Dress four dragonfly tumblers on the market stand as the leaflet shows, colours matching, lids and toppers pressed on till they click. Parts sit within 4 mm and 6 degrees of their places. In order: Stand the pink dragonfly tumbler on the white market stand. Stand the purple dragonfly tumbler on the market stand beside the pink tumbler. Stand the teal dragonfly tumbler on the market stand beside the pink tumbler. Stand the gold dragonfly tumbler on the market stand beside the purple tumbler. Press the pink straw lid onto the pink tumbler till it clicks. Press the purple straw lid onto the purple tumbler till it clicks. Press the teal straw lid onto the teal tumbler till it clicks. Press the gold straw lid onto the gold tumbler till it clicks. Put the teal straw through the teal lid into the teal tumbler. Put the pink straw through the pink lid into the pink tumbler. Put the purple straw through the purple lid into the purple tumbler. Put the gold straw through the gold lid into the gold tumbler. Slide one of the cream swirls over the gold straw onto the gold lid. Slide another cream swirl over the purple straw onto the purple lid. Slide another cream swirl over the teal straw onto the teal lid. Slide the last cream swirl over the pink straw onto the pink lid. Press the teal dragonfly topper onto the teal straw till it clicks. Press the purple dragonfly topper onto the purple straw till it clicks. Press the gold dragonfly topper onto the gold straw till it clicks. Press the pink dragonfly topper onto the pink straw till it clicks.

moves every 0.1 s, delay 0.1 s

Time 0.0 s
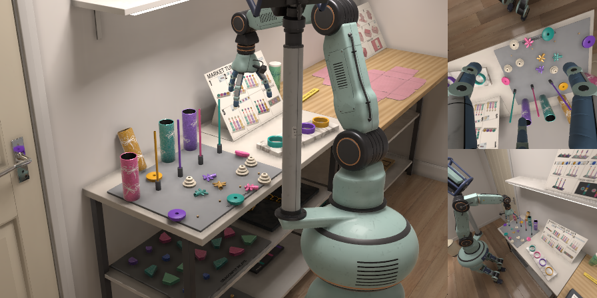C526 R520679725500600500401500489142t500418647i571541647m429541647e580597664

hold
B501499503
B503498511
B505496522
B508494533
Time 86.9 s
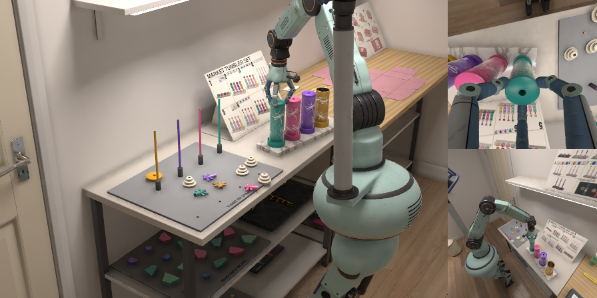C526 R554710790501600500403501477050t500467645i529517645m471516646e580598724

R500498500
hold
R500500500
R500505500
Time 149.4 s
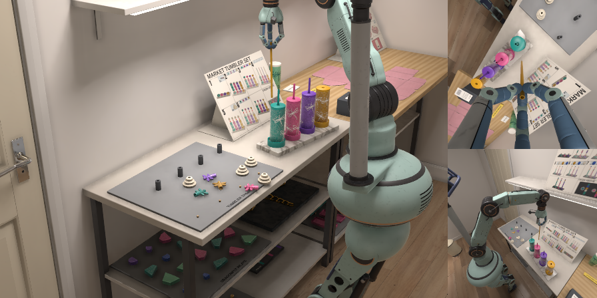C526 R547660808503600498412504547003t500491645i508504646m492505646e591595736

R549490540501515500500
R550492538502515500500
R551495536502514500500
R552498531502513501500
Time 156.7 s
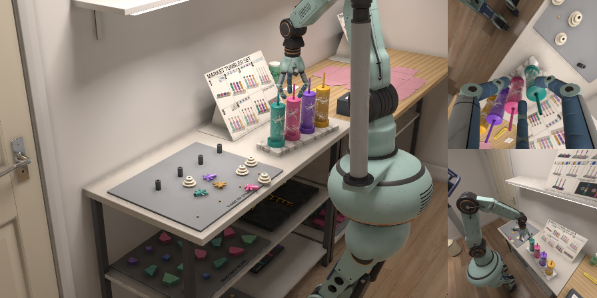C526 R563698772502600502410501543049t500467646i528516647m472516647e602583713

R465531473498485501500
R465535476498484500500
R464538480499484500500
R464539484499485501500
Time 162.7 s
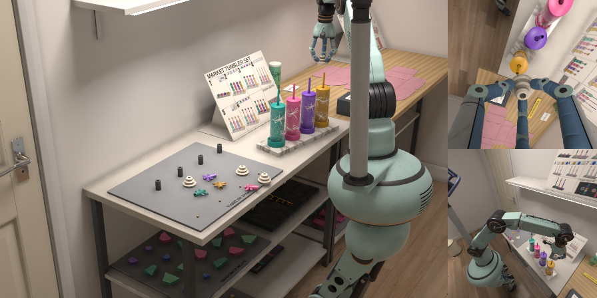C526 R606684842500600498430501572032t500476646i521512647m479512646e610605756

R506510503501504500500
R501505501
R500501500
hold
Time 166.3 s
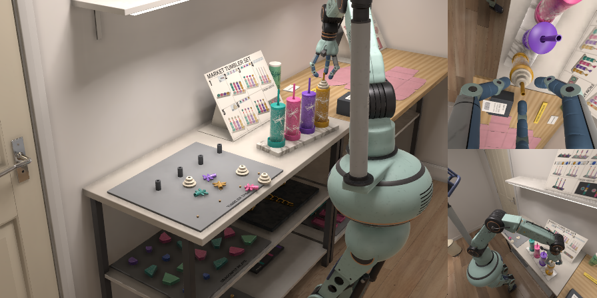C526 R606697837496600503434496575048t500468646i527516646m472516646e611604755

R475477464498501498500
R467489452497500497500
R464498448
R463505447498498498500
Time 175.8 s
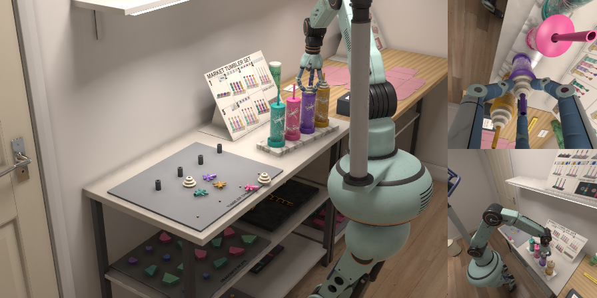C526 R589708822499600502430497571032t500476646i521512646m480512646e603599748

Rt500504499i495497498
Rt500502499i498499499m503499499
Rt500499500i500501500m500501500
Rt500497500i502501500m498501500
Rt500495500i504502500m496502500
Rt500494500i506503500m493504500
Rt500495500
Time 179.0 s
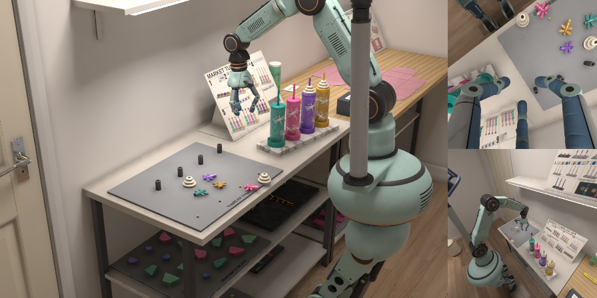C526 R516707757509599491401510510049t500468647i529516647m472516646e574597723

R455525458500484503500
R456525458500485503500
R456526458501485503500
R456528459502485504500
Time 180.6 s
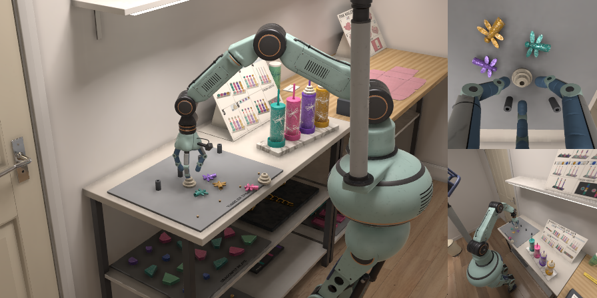C526 R471745712500600500410499457049t500468647i529516647m472516646e539627705

R500521501
R500524500
R499520500
R500511500
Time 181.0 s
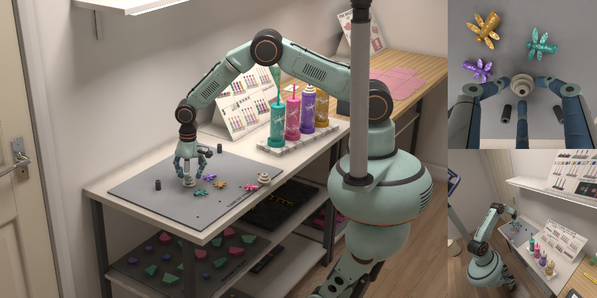C526 R471753713500600500410500457049t500468647i529516647m472516646e536632705

hold
R500500500
Rt500506500i495497500m504498500
hold
Rt500506500i495497500m504498500
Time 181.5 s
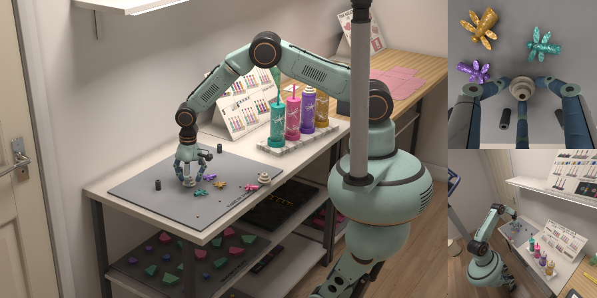C526 R471755713500600500410500457047t500469647i528516647m473516646e535634705

Rt500506500i495497500m504498500
Rt500506500i495497500m504498500
Rt500500499i499500499m504498500
Rt500503498i496497498m503498499
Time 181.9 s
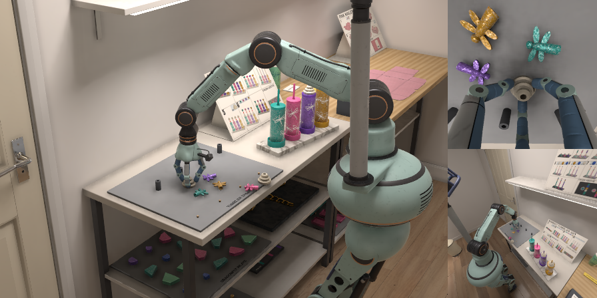C526 R471755713500600500410499457035t500476648i523513647m477514647e535634705

Rt500507497i492495496m506496497
hold
hold
R500488500i493495497
R502475502500500499500
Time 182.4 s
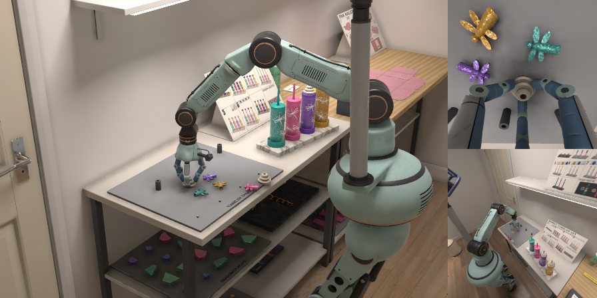C526 R471755713500600500410499457033t500477646i522513646m478513646e535634705

R509464510500503499500t500504499m506497498
R518459520499506498500
R526459529499508497500
R532460535498509496500
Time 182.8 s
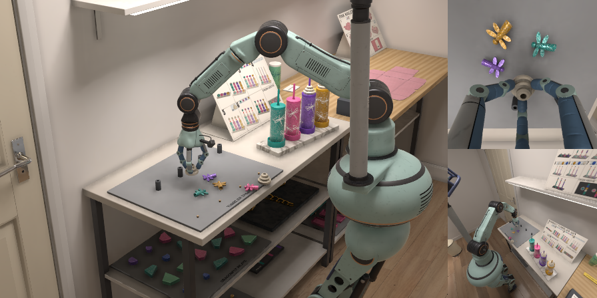C526 R474741717501600499408500461032t500477646i521513646m479512646e541623707

R535463537498511496500
R537465538499511497500
R537467539499511497500
R538467539499512497500
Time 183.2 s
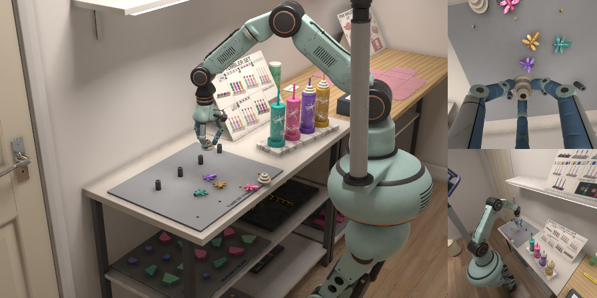C526 R489724733505600497403504476032t500477647i521513646m479512646e554610714

R539468540500512498500
R539469539500512498500
R540470540500513498500
R539471540501513499500
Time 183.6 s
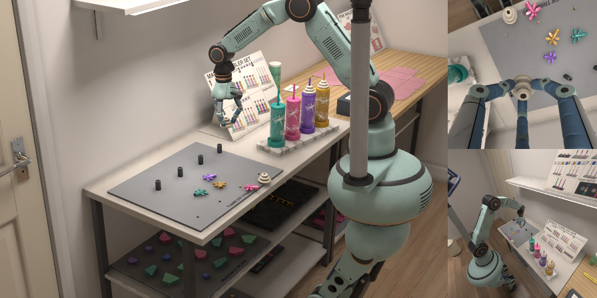C526 R506710750506600494400506493032t500477647i521513646m479512646e567600720

R540471539501513500500
R541471539501513500500
R541472539502514500500
R541473539502514500500
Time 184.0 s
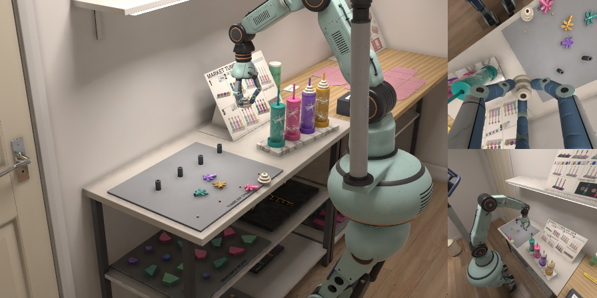C526 R524698767505600494401505513032t500477647i521513646m479512646e580593723

R542475539502514500500
R543477539503515501500
R543482538503515502500
R541489535503514502500t500505498i494495498m506498498
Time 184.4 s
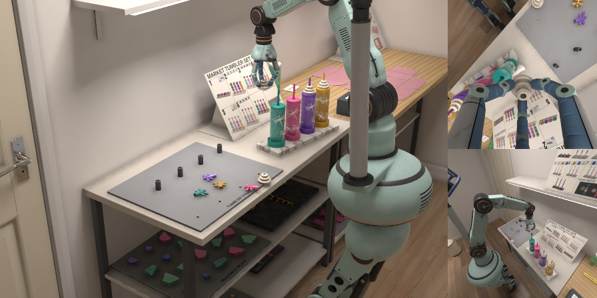C526 R540688781503600496405504531032t500477647i521513646m479512646e591589724

R528501525502510501500
R514510513501505500500
R504510505501502499500
R501505501
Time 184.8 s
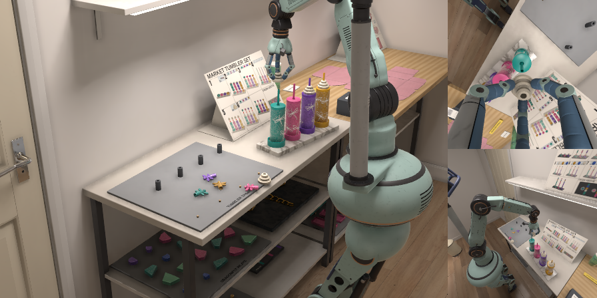C526 R555686795499600498412500548032t500477646i522512647m479513646e595589727

hold
hold
hold
R500504492501500501500
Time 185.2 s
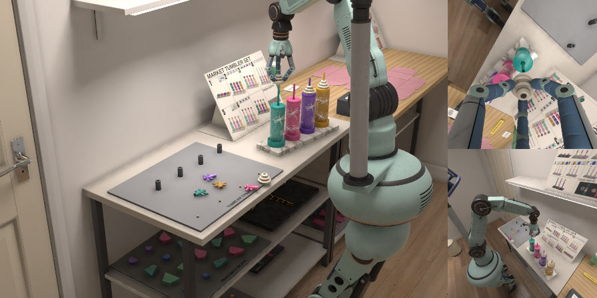C526 R555687795500600499413500549032t500477646i522512647m479513646e595589727

R500507485501500502500
R501508485501500502500
R500509490500500502500
R500512496
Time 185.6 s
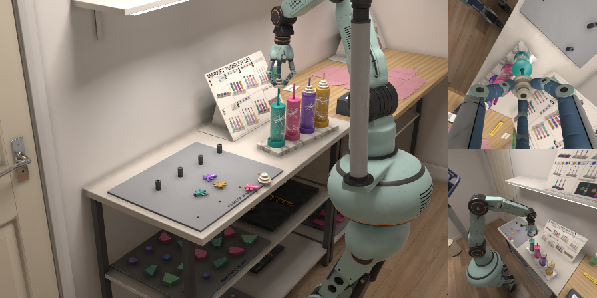C526 R555690790497600501413497549032t500477646i522512647m479513646e596587724

R500515499
R500519500
R500523500
R500525501
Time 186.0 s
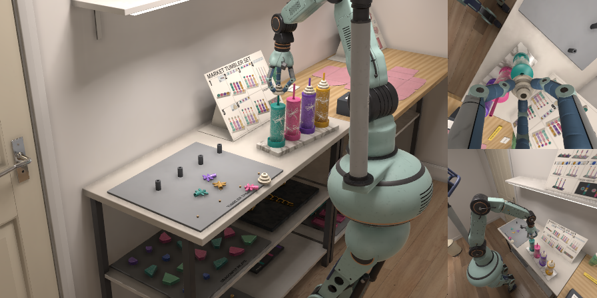C526 R555698789497600500413497549032t500477646i522512647m479513646e595588725

R500525501
R500522500i493496497
R500517499
R500509500
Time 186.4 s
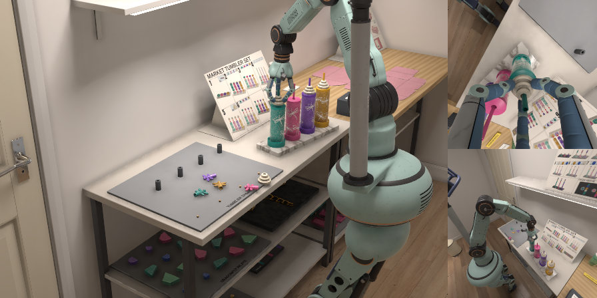C526 R555708790497600500413497549032t500478646i522512647m479513646e592591730

Rm505497498
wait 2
Rt500504498m504497498
Rt500500499i498499499m501499500
Rt500494500i503502500m496502501
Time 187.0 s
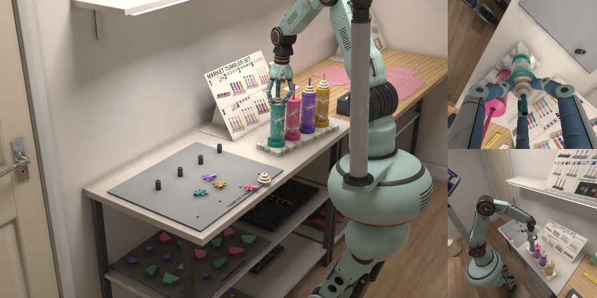C526 R555708790496600500413497549032t500477646i522512646m479513646e592592731

Rt500491501i506504501m494503501
Rt500491501i506504501m493504501
hold
Rt500499500i502501500m498501500
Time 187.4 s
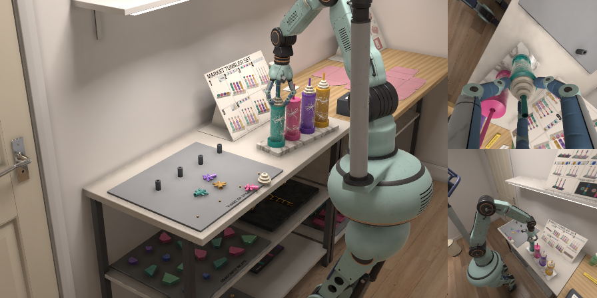C526 R555709790497600500413497549047t500468647i527516647m473516647e592592731

hold
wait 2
R500485500
R500470500
R500459499
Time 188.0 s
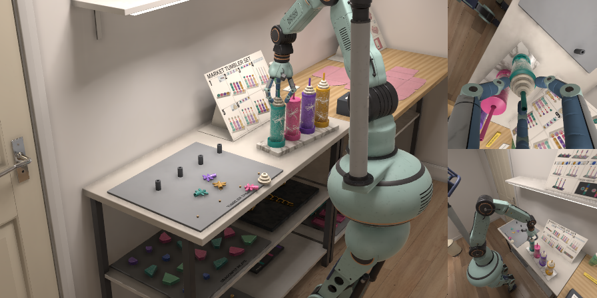C526 R555705790497600500413497549049t500468647i528516647m472516647e592591730

R500457500
R500462500
R500472500
R500484500
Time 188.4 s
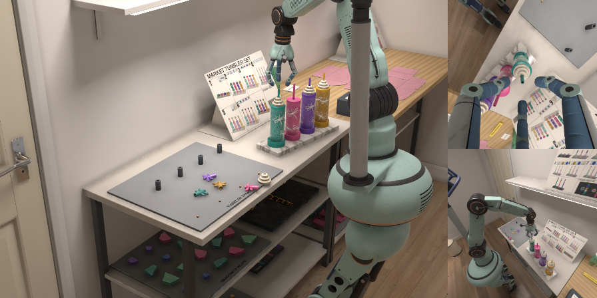C526 R555688789496600500413497549049t500468647i528516647m472516647e597587723

hold
hold
hold
B500502500
B498506500
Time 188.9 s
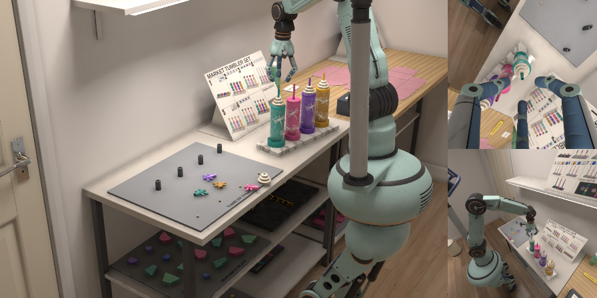C526 R555685789497600500413497549049t500468647i528516647m472516647e598586722

B496511500
B495517500
R500499499 B493523500
B492528500
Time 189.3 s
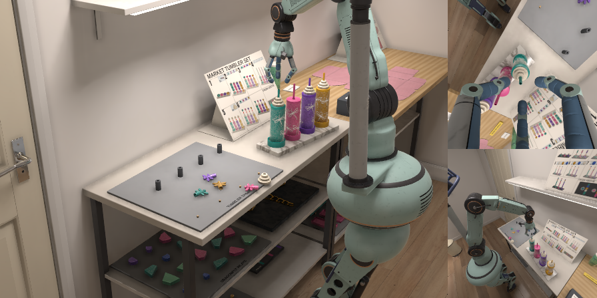C526 R554686785497600500413497549049t500468647i528516647m472516647e596586717

B491532500
B490534500
B490535500
B490535500
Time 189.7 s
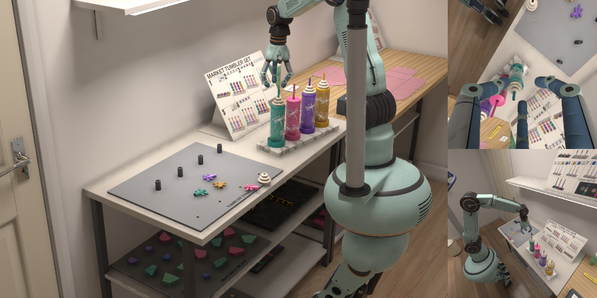C526 R549685772497600500413497549049t500468647i528516647m472516647e592586704

B490535500
B490533501
B491530501
B492527500
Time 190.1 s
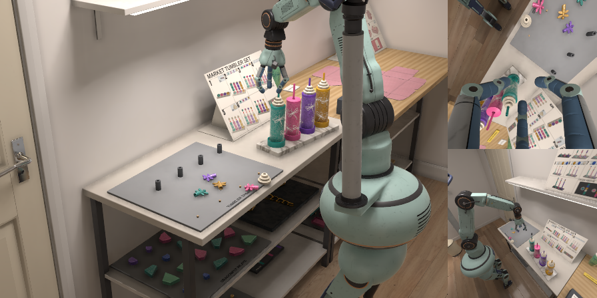C526 R543685757497600500413497549049t500468647i528516647m472516647e586586690

B493522500
B495516500
B497510500
B499505500
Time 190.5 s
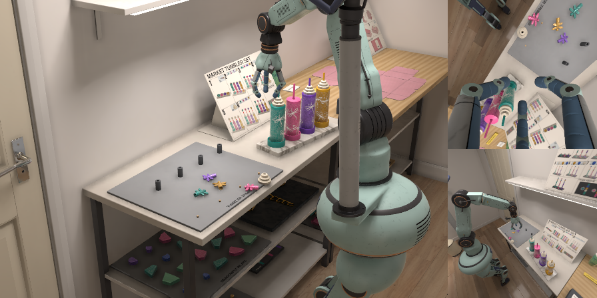C526 R540685747497600500413497549049t500468647i528516647m472516647e583586680

hold
hold
hold
hold
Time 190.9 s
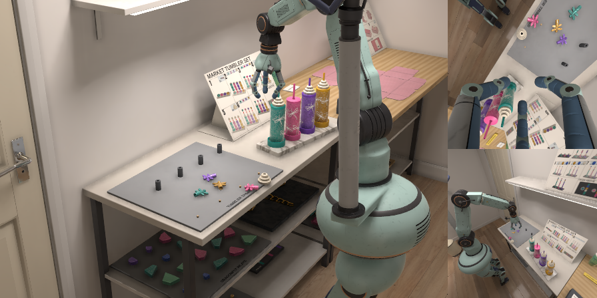C526 R540685747497600500413497549049t500468647i528516647m472516647e582586679

hold
R499512494
R499525487500499499500
R499539479
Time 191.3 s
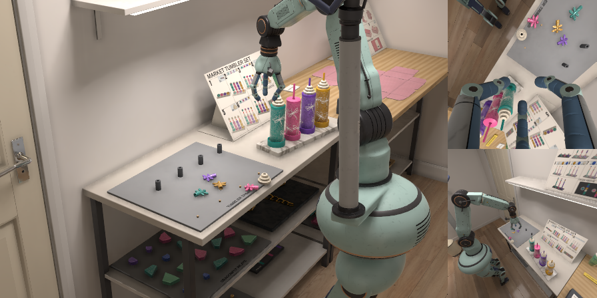C526 R539689745497600500413497548049t500468647i528516647m472516647e582586679

R498549474499498499500
R498554471499498498500
R499555471500498498500
R499556471500497499500
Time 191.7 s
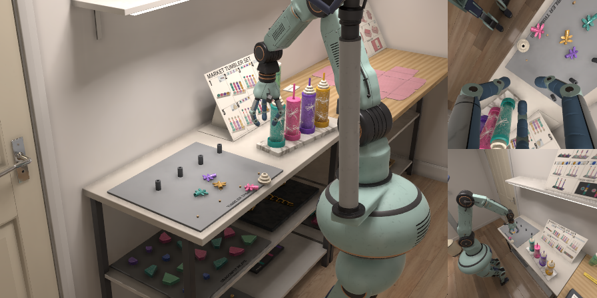C526 R539710734500600499411500546049t500468647i528516647m472516647e578588681

R499555472500497500500
R500555475501498500500
R500552479501498500500
R500539487
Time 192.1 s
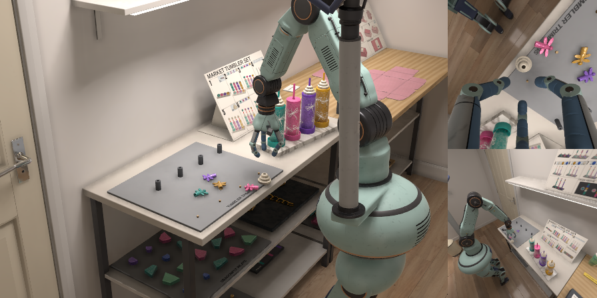C526 R538734722500600500410500543049t500468647i528516647m472516647e568595688

R500527493
R500513498
hold
R500500500
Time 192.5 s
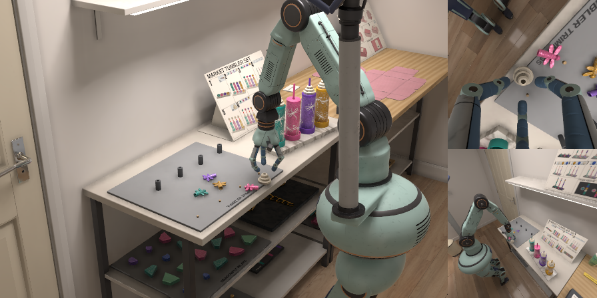C526 R538744720500600500409500542049t500468647i528516647m472516647e561602693

hold
R500502500500499500500
R499511499
R499521497
R499524497
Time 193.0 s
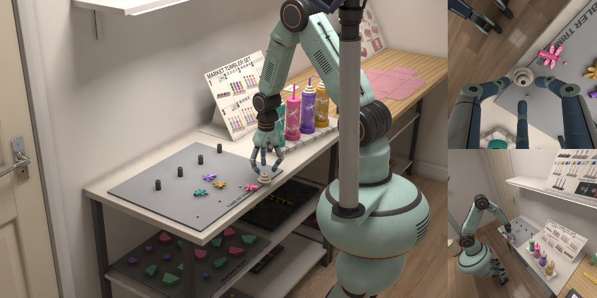C526 R538746719500600500409500541049t500468647i528516647m472516647e560603694

R499520499
R500511500
hold
hold
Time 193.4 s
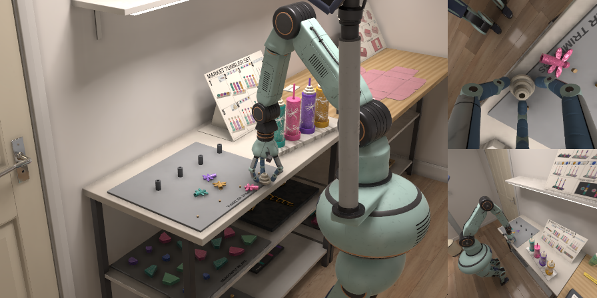C526 R538754719500600500409500541049t500468647i528516647m472516647e556609698

Rt500505500i495497500m504497500
hold
Rt500505500i495497500m504498500
Rt500505500i495497500m504498500
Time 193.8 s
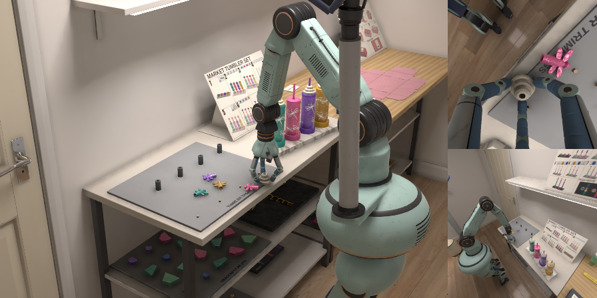C526 R538754719500600500409500541042t500472647i525515647m475514647e556609698

Rt500505500i495497500m504498500
Rt500505500i495497500m504498500
R500501500t500501499i498499499m501499499
R500501500t500504498i494496497m505497498
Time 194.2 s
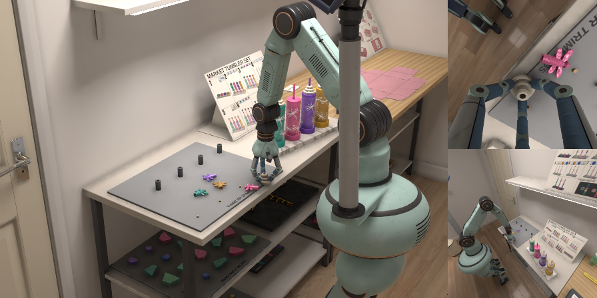C526 R538754719500600500409500541034t500476647i521513647m478513647e556609698

Rt500506498i492495496m508495497
Rt500506498m508496497
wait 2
R500488500
R501475502
R505464512499503499500
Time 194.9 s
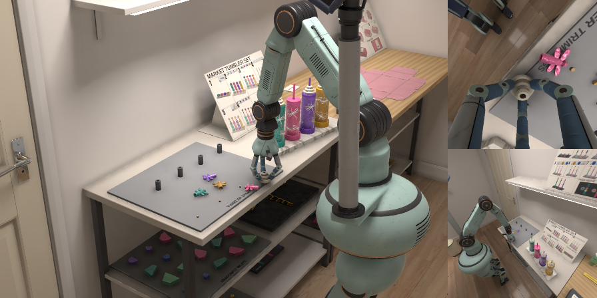C526 R538751719500600500409500541032t500477646i520512647m478512646e557608697

R510459525498506498500
R514458536497508498500
R516460542497509498500
R518461546498510497500
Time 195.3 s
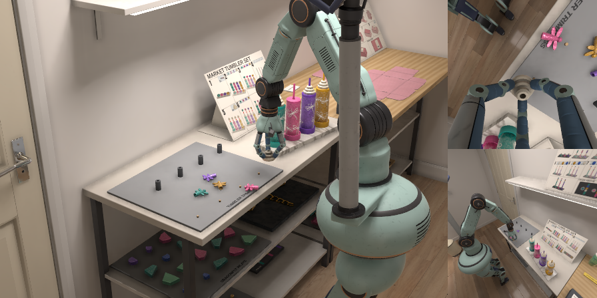C526 R543734730502600497413503549032t500477646i520512647m478512646e567598693

R519462548498509497500
R520464548498509498500
R520464549498508498500
R520465549499508498500
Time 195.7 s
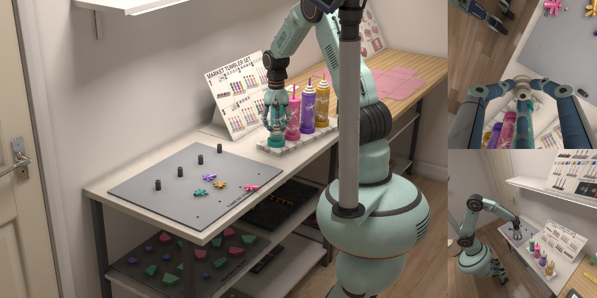C526 R551717751504600493421508561032t500477646i520512647m478512646e576596696

R521466549499508498500
R521466549500507499500
R520467550500507500500
R520468550501507500500
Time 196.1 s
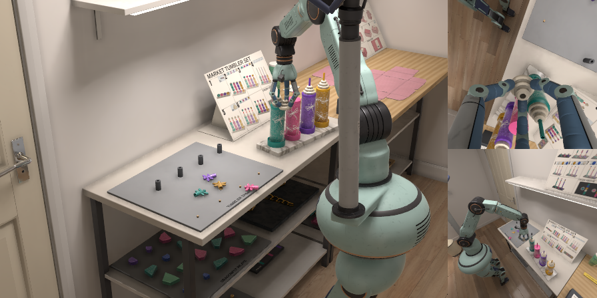C526 R561702772505599491429510569032t500477646i520512647m478513646e581599703

R520470550502507500500
R519471550503507501500
R517474550504507501500
R515481548505506502500
